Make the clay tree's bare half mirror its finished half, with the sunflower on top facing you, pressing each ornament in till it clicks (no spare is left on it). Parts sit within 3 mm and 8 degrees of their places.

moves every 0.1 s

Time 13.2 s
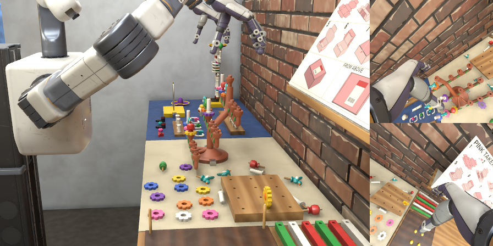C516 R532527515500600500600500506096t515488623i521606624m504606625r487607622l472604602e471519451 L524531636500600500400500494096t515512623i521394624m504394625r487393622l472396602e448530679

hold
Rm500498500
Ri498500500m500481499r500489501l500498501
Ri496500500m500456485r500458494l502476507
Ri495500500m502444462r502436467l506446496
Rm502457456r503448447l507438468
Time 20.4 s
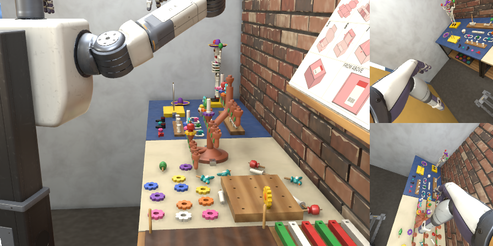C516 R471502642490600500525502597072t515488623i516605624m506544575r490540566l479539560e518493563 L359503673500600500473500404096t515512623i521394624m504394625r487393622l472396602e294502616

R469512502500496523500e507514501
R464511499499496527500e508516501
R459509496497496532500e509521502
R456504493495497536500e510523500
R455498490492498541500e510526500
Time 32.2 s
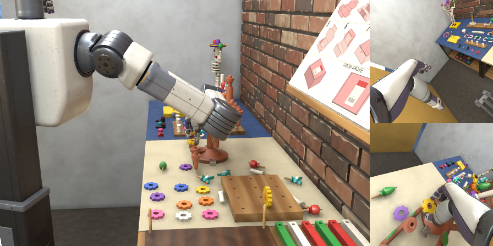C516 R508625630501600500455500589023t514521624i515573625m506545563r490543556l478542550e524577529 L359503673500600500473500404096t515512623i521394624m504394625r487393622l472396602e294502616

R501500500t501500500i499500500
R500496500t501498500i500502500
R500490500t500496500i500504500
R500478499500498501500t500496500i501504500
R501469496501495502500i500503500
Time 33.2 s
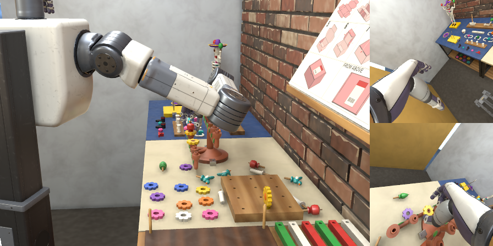C516 R504607617489599507428487568032t515514624i515579625m506544571r490541563l478539557e529568520 L359503674500600500473500404096t515512623i521394624m504394625r487393622l472396602e294502616

R480497443507473506500m500499504r500500502l501499504
R477503439506474505500m500500503r500500502l501500502
R475508437506476503500
R475512438505477501500m500500501r500500502
R474515438504478499500
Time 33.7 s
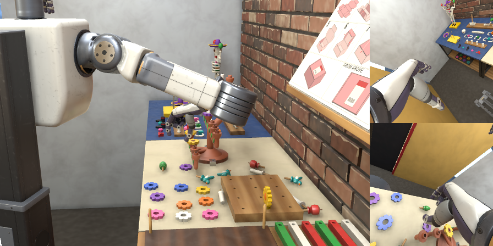C516 R494608591481598511409478535032t515514624i515579625m506544574r490541565l479539559e530559500 L359503673500600500473500404096t515512623i521394624m504394625r487393622l472396602e293502616

R474517439503478498500r500499501
R474519440502479497500
R475522440501479496500
R476524441501479495500
R479526441500478494500
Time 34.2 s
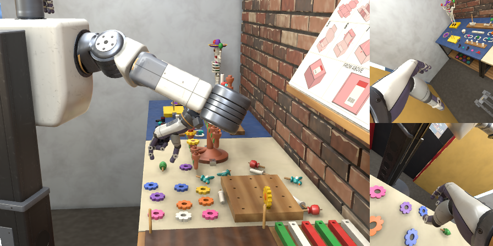C516 R481618562483598509401483500032t515514624i515579625m506544574r490540566l479539559e523558483 L359503673500600500473500404096t515512623i521394624m504394625r487393622l472396602e293502616

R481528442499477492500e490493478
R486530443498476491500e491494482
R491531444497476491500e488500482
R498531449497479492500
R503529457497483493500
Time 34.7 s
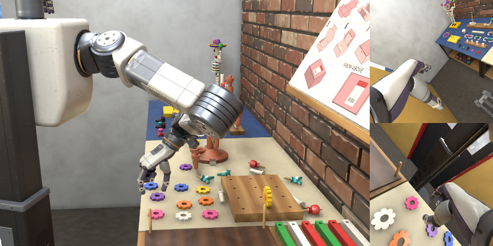C516 R475634532496600501408497460032t515514624i515579625m506544574r490540566l479539559e517557473 L359503673500600500473500404096t515512623i521394624m504394625r487393622l472396602e293502616

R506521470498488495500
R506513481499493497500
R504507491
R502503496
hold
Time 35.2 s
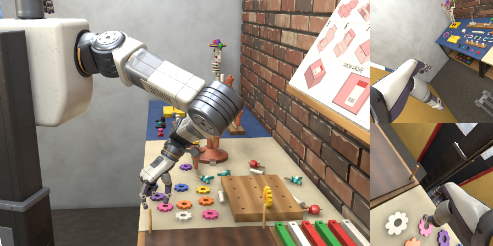C516 R477639525500600500412500452032t515514624i515579625m506544574r490540566l479539559e516555471 L359503674500600500473500404096t515512623i521394624m504394625r487393622l472396602e293502616

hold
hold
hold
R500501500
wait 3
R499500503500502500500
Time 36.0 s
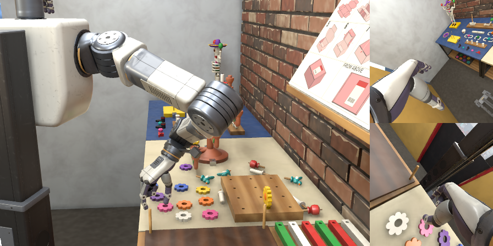C516 R478639525500600500412500452032t515514624i515579625m506544574r490540566l479539559e516555471 L359503673500600500473500404096t515512623i521394624m504394625r487393622l472396602e294502616

R499500507499505500500
R500500511499511500500
R501499514500517500500
R502497516500524500500e474519480
R504496515500527500500e460528473
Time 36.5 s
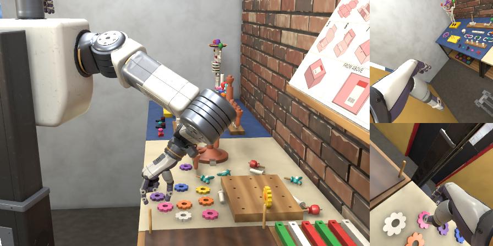C516 R478639531499600499403499477032t515514624i515579625m506544574r490540566l479539559e512559469 L360504674500600500473500404096t515512623i521394624m504394625r487393622l472396602e293502616

R507496513500529500500e454530473
R510498512500528500500e456527479
R511501510500527499500e458525484
R511503508500524499500e466518488
R509503504500518500500
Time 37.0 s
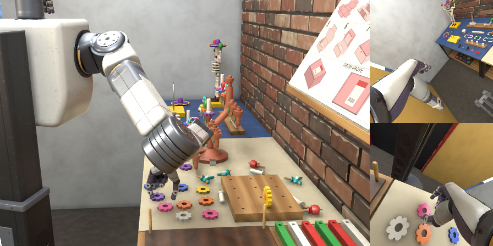C516 R483639536499600499402499522032t515514624i515579625m506544574r490540566l479539559e491572459 L359503674500600500473500404096t515512623i521394624m504394625r487393622l472396602e294502616

R506503502500511500500
R503502500500506500500
R502501500
hold
hold
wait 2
